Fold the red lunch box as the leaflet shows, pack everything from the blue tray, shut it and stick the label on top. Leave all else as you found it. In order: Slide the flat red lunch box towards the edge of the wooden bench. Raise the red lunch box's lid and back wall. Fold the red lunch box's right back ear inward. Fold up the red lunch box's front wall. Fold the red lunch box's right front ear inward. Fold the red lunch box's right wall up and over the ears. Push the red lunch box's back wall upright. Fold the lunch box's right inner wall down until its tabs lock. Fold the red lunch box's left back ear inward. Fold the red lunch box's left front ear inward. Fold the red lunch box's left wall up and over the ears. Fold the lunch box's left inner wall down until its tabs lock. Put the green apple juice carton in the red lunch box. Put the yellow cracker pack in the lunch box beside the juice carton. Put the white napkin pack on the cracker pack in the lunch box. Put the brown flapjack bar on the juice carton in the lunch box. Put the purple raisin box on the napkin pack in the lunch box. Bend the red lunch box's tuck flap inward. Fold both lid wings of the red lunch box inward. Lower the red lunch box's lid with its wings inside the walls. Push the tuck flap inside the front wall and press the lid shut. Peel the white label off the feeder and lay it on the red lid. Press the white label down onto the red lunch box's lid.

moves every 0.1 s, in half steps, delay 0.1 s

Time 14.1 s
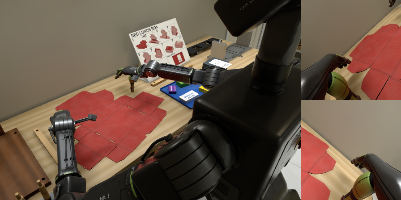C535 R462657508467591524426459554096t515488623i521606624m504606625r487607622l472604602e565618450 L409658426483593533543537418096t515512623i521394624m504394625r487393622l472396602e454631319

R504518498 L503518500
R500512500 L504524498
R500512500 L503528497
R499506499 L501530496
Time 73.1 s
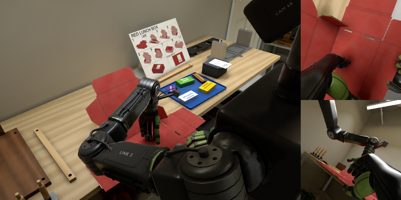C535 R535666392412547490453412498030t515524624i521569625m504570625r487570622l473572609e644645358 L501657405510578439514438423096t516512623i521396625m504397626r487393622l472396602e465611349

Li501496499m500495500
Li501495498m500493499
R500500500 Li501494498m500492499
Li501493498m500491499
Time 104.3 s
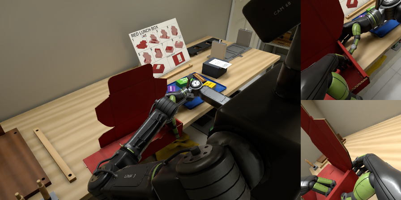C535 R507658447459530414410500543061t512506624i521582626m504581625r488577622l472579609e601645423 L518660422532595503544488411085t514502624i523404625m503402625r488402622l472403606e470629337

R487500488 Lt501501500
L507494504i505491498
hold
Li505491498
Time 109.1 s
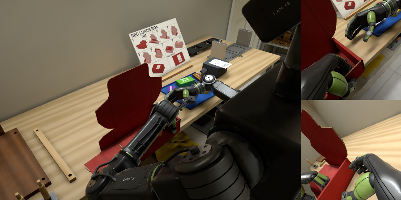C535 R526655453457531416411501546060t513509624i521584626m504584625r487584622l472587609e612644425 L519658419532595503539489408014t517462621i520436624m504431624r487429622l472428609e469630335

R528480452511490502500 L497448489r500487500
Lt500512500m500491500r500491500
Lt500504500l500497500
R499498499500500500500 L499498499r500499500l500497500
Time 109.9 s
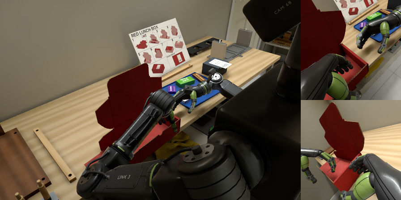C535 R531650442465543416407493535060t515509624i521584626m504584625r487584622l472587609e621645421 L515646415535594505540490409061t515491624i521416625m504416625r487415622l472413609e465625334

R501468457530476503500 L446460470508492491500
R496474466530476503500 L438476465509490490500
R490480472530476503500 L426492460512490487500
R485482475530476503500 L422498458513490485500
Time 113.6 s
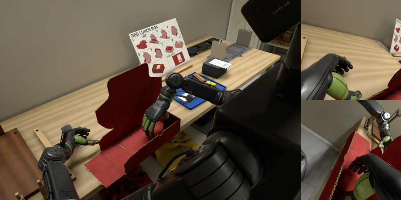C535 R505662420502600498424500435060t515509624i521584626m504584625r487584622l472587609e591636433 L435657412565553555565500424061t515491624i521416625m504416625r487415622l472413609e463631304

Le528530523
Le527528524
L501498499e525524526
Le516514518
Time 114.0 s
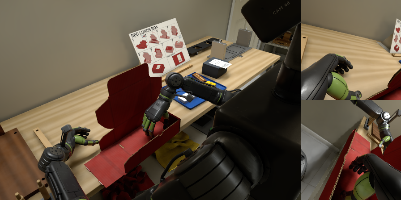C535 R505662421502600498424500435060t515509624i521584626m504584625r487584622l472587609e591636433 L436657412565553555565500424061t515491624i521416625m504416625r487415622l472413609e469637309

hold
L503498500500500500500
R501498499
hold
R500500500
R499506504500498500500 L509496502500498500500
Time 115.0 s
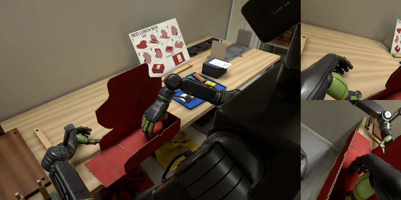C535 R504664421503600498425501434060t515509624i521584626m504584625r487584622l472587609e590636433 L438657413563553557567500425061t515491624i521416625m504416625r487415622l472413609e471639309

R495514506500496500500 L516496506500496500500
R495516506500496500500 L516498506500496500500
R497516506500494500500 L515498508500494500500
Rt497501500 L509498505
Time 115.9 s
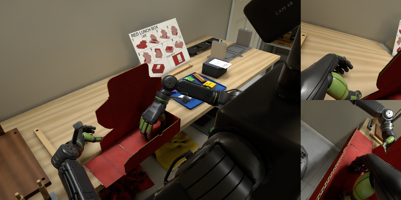C535 R502667423502600498429500430061t517508624i521584626m504584625r487584622l472587609e587635433 L442657416560553560571500429061t515491624i521416625m504416625r487415622l472413609e473641308

Rt492503500m499502501 L500500503
Rt492503500i499500500
Rt492503500 L499500501
Rm499502502
Rt492503500
Rm499503502
Rt493504500 L512500492501500499500
L532500477504500496500
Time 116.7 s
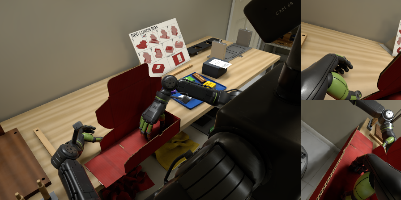C535 R502666423502600498429500429060t515509625i521584626m504583625r487584622l472587609e587635433 L442657415560553560571500429061t515491624i521416625m504416625r487415622l472413609e474641307

Rt494503499 L545500471507500493500
L551502474507500493500
Rm498504501 L553502483507500493500
L555500499508500491500t500504500
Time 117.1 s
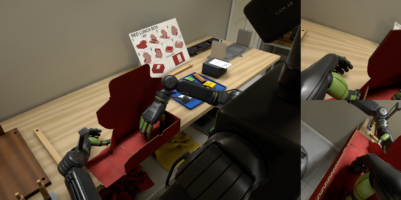C535 R502666423502600498429500429059t513509624i521584626m504583625r487584622l472587609e587635433 L450657410562548562571500429058t515488624i521416625m504416625r487415622l472413609e478645300

Rt497503500 L553500516510500492500
L548500530507500493500t501503500
Rt498502500m499504501 L539500544505500494500t501502500
L528500553504502496500
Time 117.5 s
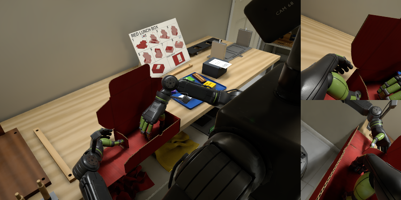C535 R502667423502600498429500429059t513510624i521584626m504584625r487584622l472587609e587635433 L462657414565540565571500429061t514492624i521416625m504416625r487415622l472413609e485649301

Rt499502500 L512500552503500497500
L501500547
Rt499501500 L495500536t501499500
L491500524500500500500
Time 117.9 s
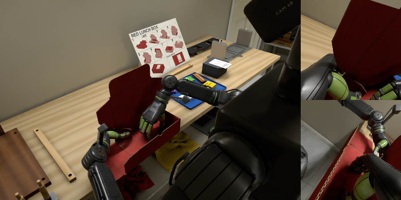C535 R502667423502600498429500429060t513510624i521584626m504585625r487584622l472587609e587635433 L465657423566537565570500429063t515493624i521416625m504416625r487415622l472413609e486649308

Rt499501500 L493500507
Rm500503501 L501498490t500498500
Rt500501500 L503500467
Rm500502501 L502500448499500501500t500497501
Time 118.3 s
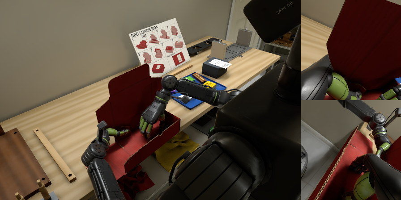C535 R502667423502600498429500429060t514510624i521584626m504585625r487584622l472587609e587635433 L464657425566537565570500429062t515493624i521416625m504416625r487415622l472413609e485649310

L492498441497500503500
Rt500500501 L475498445496500504500t500498500
L473498438495500506500t500500499
L489498423495500506500
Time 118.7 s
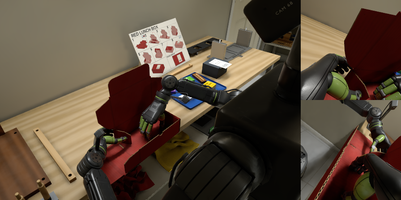C535 R502667423501600498429500429060t514510624i521584626m504585625r487584622l472587609e587635433 L462657414565540565571500429060t515490625i521416625m504416625r487415622l472413609e485649300

Rm499502501 L506498408493500505500
L515498400493502505500
L521498397496502504500
Rt500500499 L522498396496500504500
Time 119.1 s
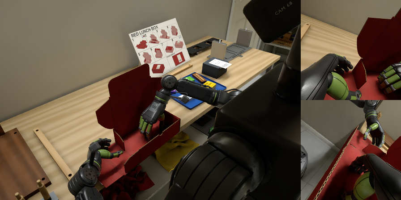C535 R502666423502600498429500429060t514510625i521584626m504585625r487584622l472587609e587635433 L462657391563546563571500429060t515491624i521416625m504416625r487415622l472413609e488644276

L528498398496500504500
L535498402
L551498411499502501500
Rt501500501 L567498423
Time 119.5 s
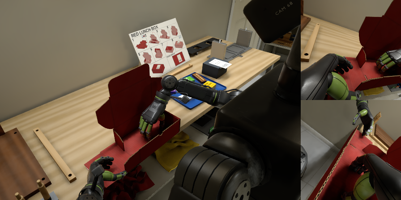C535 R502667423501600498429499429060t514509624i521584626m504584625r487584622l472587609e587635433 L468657372561549562571500429060t515491624i521416625m504416625r487415622l472413609e494638260

L579498464
L581500518
L560500535
L526498521
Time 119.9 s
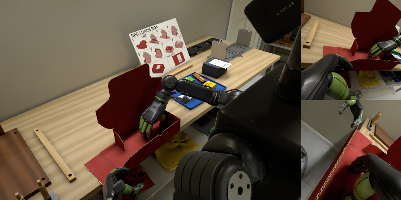C535 R502667423501600498429500429060t514509624i521584626m504584625r487584622l472587609e587635433 L486657365562550561570500429060t515491624i521416625m504416625r487415622l472413609e507635251

Rt502500500
hold
hold
L494500516
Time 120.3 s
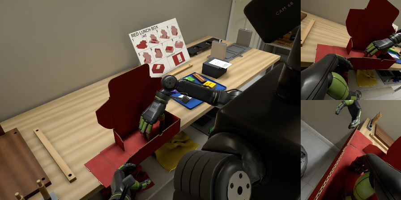C535 R502667423501600498429500429060t514509624i521584626m504584625r487584622l472587609e587635433 L487657366562550561570500429060t515491624i521416625m504416625r487415622l472413609e507635251

L488500537499500501500
Rt502500501 L481500550500500500500
L475500551504498496500
Rt503500501 L481500550507498493500
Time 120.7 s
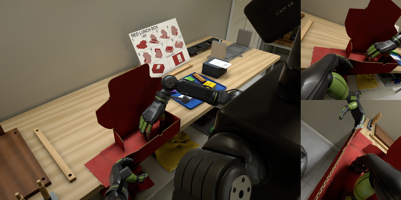C535 R502666423502600498429500429060t514510625i521584626m504584625r487584622l472587609e587635433 L483657375562548562570500429060t515491624i521416625m504417625r487415622l472413609e502641259

L490500553507500493500
L505500554507500493500
Rt503500500 L519500553507500493500i500497500
L530502547505500494500i500497500
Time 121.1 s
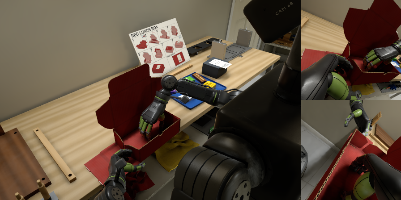C535 R502666423502600498429500429060t515509625i521584626m504584625r487584622l472587609e587635433 L483657384564542564570500429059t515491624i521418625m504416625r487415622l472413609e501645266

L540500536505500494500i500497500
L548500522
L553500510
L548500501
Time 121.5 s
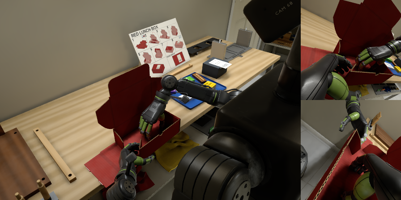C535 R502666423502600498430500429060t515510625i521584626m504584625r487584622l472587609e587635433 L492657391566538565570500429061t515491624i521414625m504416625r487415622l472413609e505649272

Rt503499500 L534500496i500501500e532504491
L520500493i500502500
L513498495
Rt503499500 L496500502m500502500
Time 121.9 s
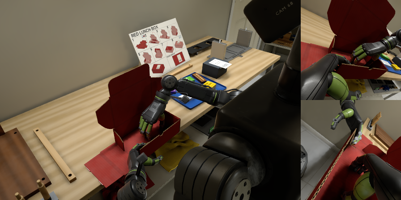C535 R502667423502600498430500429060t515509624i521584626m504584625r487584622l472587609e587635433 L498657390566538565571500429062t515491624i521414625m504414625r487415622l472413609e511650271

L475500507i500503500
L455500505
L443498497499500501500
L443498483496500504500i500501500
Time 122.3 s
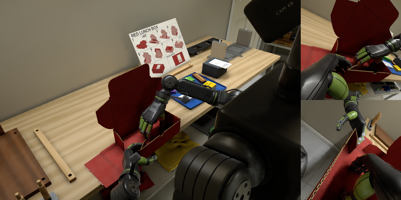C535 R502667423501600498430499429060t515509624i521584626m504585625r487584622l472587609e587635433 L492657390566538565570500429060t515491624i521416625m504416625r487415622l472413609e507650272

L450498468495500506500
L467498470496500504500
L488500486497500503500
L499500499
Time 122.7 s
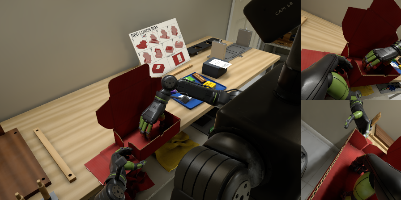C535 R502667423501600498430499429060t515509624i521584626m504584625r487584622l472587609e587635433 L483657384564542564570500429060t515491624i521416625m504416625r487415622l472413609e500646268

hold
hold
L473488467501492499500
L449478434506484497500e516472447
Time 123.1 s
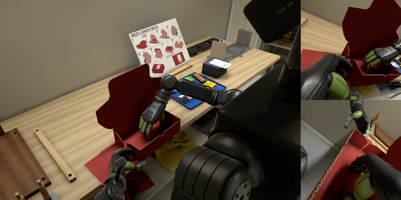C535 R502667423501600498430499429060t515509624i521584626m504584625r487584622l472587609e587635433 L482657384564542564571500429060t515491624i521416625m504416625r487415622l472413609e500646268

L451482426508476494500e544474443
L461492430512468492500e569482452
Rt503500501 L469498431512466492500e580488460
L470506432511466494500e584492474
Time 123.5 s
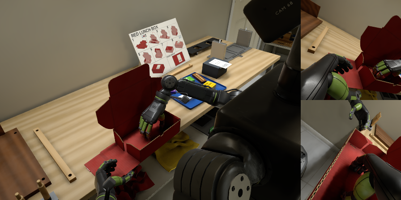C535 R502667423501600498429499429060t515509624i521584626m504584625r487584622l472587609e587635433 L470653366549533581585501448060t515491624i521416625m504416625r487415622l472413609e513640254

L467528435510468492500e586502495
L466552442510472492500
Rm499502501 L473578456507484495500
L482588475
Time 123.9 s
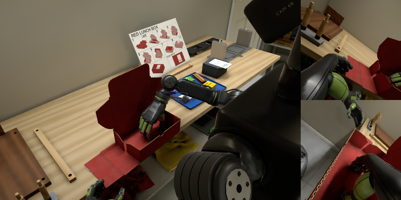C535 R502666423502600498429500429060t515510625i521584626m504585625r487584622l472587609e587635433 L463664354534526591594500465060t515491624i521416625m504416625r487415622l472413609e529642257

L490558491
L496520499
L500502503
hold
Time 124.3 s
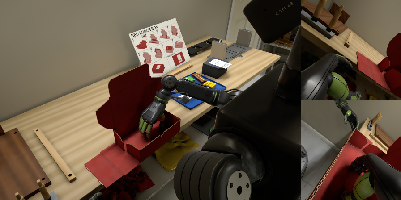C535 R502666423502600498430500429060t515509625i521584626m504584625r487584622l472587609e587635433 L461671352534525591594500465060t515491624i521416625m504416625r487415622l472413609e531645261

Rt503499500
hold
L508504512
Rm499503501 L521514533
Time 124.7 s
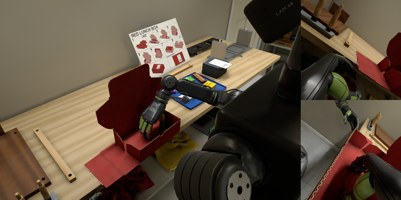C535 R502666423501600498430500429060t515509625i521584626m504584625r487584622l472587609e587635433 L461671353534526591594500465060t515491624i521416625m504416625r487415622l472413609e530645261

L527506541
Rt504500500 L526484534
L517466523502506504500
L505458513505514513500
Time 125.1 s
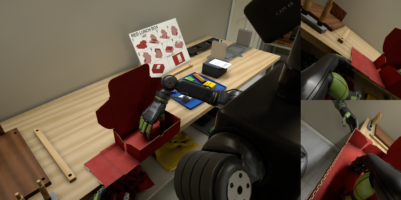C535 R502667423501600498430500429060t515509624i521584626m504585625r487584622l472587609e587635433 L467670360534526590594501465060t515491624i521416625m504416625r487415622l472413609e532646263

L496458507507518520500i500499500
L493462507507522525500
L495466509510522528500
L495472512511522529500
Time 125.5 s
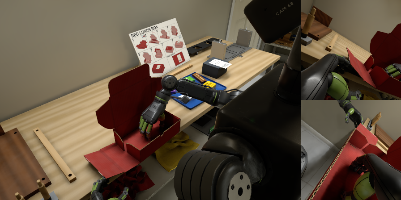C535 R502667423501600498430500429060t515509624i521584626m504584625r487584622l472587609e587635433 L467662361543527586586517452060t515491624i521416625m504416625r487415622l472413609e528647263

L495476514510522531500
L495478514510522531500
L496478516511522529500i501499500
L496478516510522528500
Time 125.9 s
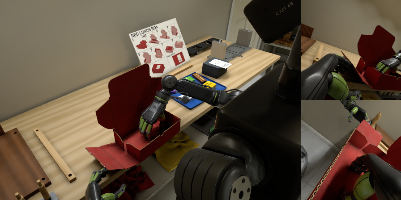C535 R502667423501600498430500429060t515509624i521584626m504584625r487584622l472587609e587635433 L466657363550531581571539441060t515491624i521416625m504416625r487415622l472413609e521650268

L495478517508522529500
L498478520510522531500
L500478524511522529500i501498500
L500478527510522528500
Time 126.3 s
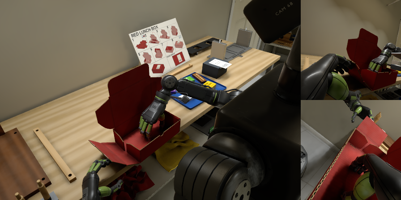C535 R502667423501600498430500429060t515509624i521584626m504584625r487584622l472587609e587635433 L465652367555538574547560435060t515491624i521417625m504416625r487415622l472413609e510652275

L501478528510524528500
L501478528510524528500i500497500
L503478530511522529500
L506478532513522528500
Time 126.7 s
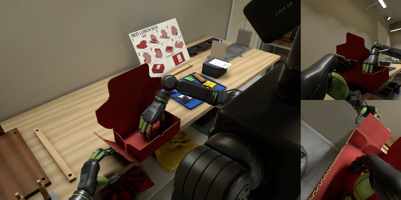C535 R502667423501600498430500429060t515509624i521584626m504584625r487584622l472587609e587635433 L466648372559544568524571434060t515491624i522416625m504416625r487415622l472413609e502652280

L510478539515524525500
L515478549518524522500i499498501
L521478557518522522500
L525482558517520526500
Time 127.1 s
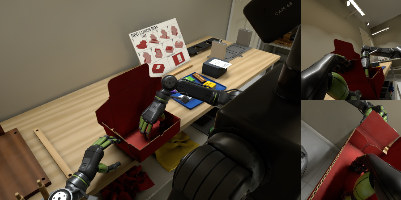C535 R502667423501600498430500429060t515509624i521584626m504584625r487584622l472587609e587635433 L469643382562547563496582443061t515491624i521415626m504416625r487415622l472413609e492652293

L527486560513520531500i500499500
L530490562509518532500
Rm500503501 L529496557500516533500i500500499
L529506548492512533500
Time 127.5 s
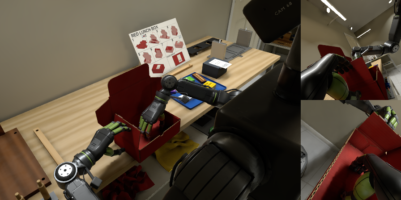C535 R501667423501600498430500429060t515509624i521584626m504585625r487584622l472587609e587635433 L474642394559555559472582450061t515491624i521415626m504416625r487415622l472413609e488650303

L526518537486508533500
L521530527482508532500m500499500
L513538515476506529500i500501500
Rm499502501 L506540505474502528500
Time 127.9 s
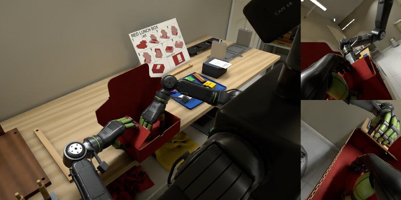C535 R501667423501600498429500429060t516509624i520584626m504585625r487584622l472587609e587635433 L478648400547575547450567445061t515491624i521415625m504416625r487415622l472413609e482648308

L501532501480500522500
Rt502500501 L500516500
hold
Lm500503500
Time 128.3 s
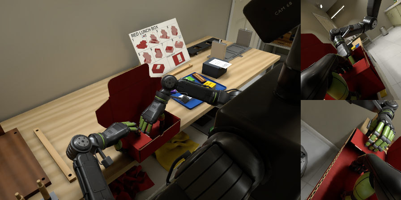C535 R502667423502600498429500429060t516510624i520584626m504585625r487584622l472587609e587635433 L478654400538585538442553438062t515491624i521415625m504414625r487415622l472413609e479646308

hold
Rt502499500 Lt500495500i500502500m500501500r500505500l500505500
Rm499501501 L503500503504504498500t500491500i500504500m500502500
L504500504507506498500m500501500
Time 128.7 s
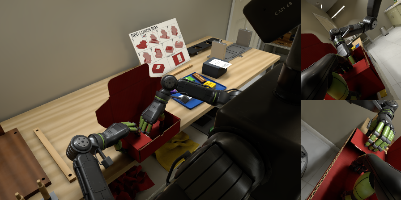C535 R501666423502600498430500429060t516509625i521584626m504585625r487584622l472587609e587635433 L478654400539584538442554440057t515487624i521416625m504415625r487419622l472417609e479646308

Lt500493500i500505500m500503500r500503500l500502500
Ll500502500
hold
Rt501500500
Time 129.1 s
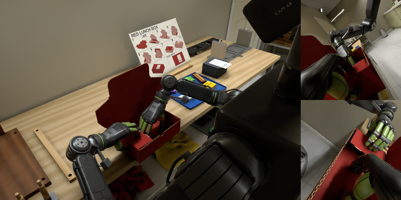C535 R501667423502600498430500429061t515509625i520584626m504584625r487584622l472587609e587635433 L478654400539583539441556441054t516486624i521418625m504417625r487421622l472420609e480646309

L503500503499500501500
L504504504493500507500
L506508505488500513500
L507510507482500516500
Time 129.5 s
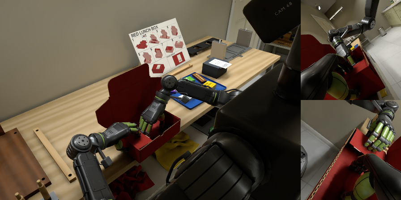C535 R501667423501600498429500429061t515509624i521584626m504584625r487584622l472587609e587635433 L478654400536586536439551440052t516485624i521419625m504417625r487421622l472420609e479645309

L508512510480500519500
L508516510480500522500
Rt501501500 L507518507480500522500
Rm499502501 L504518504478500521500
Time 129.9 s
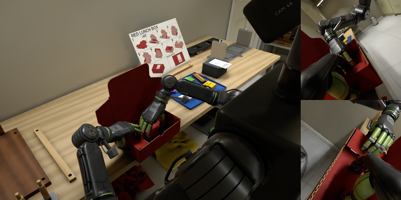C535 R501667423501600498429500429061t515509624i520584626m504584625r487584622l472587609e587635433 L479658401521595522432530433050t515484624i521420625m504418625r487421622l472420609e475642311

L503516503480500519500t500494500i500504500m500503500r500503500l500503500
L501514499482500516500
L500510497487500515500t500494500i500504500r500503500
Rm500502501 L499506499489500512500t500494499i500504500m500503500l500502500
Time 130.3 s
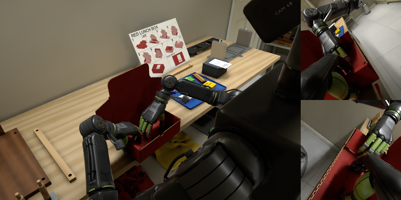C535 R502667423501600498429499429060t515509624i520584626m504585625r487584622l472587609e587635433 L478660401510599510430514430045t515481624i521422625m504420625r487424622l472422609e473640314

L499502499492500509500t500495499i500505500r500502500l500503500
L499502499492500509500m500503499l500503500
Rt501500501 L497500497492500509500t500495499i500505499m500503499l500503500
Rm499501501 L497498497492500509500t500494499i500505499r500502499
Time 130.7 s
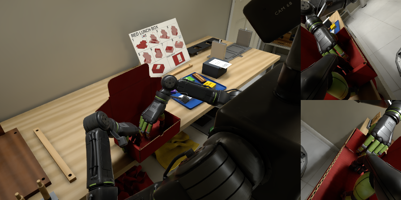C535 R502667423501600498429499429060t515509624i521584626m504585625r487584622l472587609e587635433 L478661400503600503429505430038t515477624i521425625m504423625r487425622l472425609e471639315

L497496497491500510500i500506499m500502500
L499494499488500510500l500501500
L499494499489500512500i500506499m500502500l500502500
L498494496492500509500t500497500i500507499m500502500
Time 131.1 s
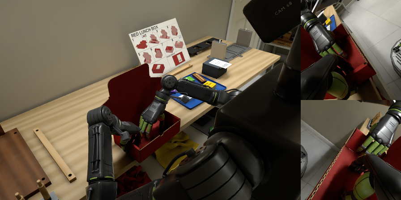C535 R502666423502600498429500429060t515510625i521584626m504585625r487584622l472587609e587635433 L477660399495600495429493430032t515472623i521427625m504425625r487427621l472427609e469636319

L498494496496500504500t500496500i500505500m500502500
Rm500500501 L498496496t500499500l500501500
L496498496t500499500m500502500l500502500
Rt500499500 Lt500499500i500505499l500503500
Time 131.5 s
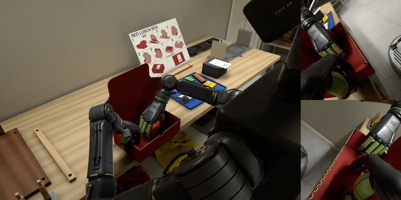C535 R502666423502600498429500429060t515510625i521584626m504585625r487584622l472587609e587635433 L476660399493600493429490430028t516470623i521428625m504427625r487427621l472429609e469636319

Lm500502500
Lm500502500
hold
Lt500499500m500502500
Li500505500
Rt500499499m499500500
Lt500499500m500502500l500501500
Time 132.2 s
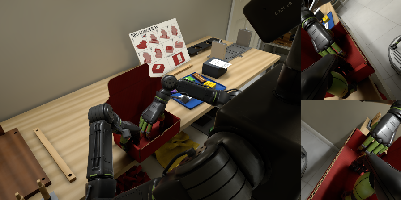C535 R501666423501600498429500429060t515509625i521584626m504585625r487584622l472587609e587635433 L476660399493600493429490430025t516468623i521429626m504428625r487427621l472432609e469636319

L500504497i499505499
L500514497
Ri501500500 L500516497t500498500i500505499
Rt500500501m500500501 Lt500496499i500505499m500502499
